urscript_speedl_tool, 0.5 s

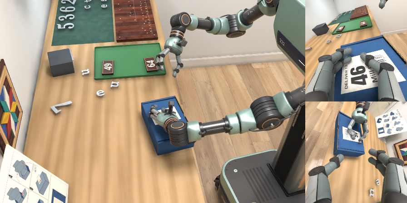R 64 961 1193, -24 56 -79, -78 -60 -18, 60, tips 0 -39 146, 12 38 147, -12 38 147. L 26 1046 1036, -27 38 88, 94 29 17, 19, tips 0 18 145, 12 -18 146, -12 -19 146. Base. Camera 1957, 0 69 72, 100 0 0

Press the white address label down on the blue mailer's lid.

speedl(in_tool([0.001, 0.000, -0.001, 0.00, 0.00, 0.00]), a=5) # right
rq_move(133) # right
set_thumb([0.000, 0.000, 0.000]) # right
set_index([0.000, 0.000, 0.000]) # right
set_middle([0.000, 0.000, 0.000]) # right
speedl(in_tool([0.017, 0.088, 0.003, 0.00, 0.01, 0.00]), a=5) # left
rq_move(213) # left
set_thumb([0.000, 0.001, -0.001]) # left
set_index([0.000, 0.000, 0.000]) # left
set_middle([0.000, 0.000, 0.000]) # left
set_base([0.000, 0.000, 0.000])
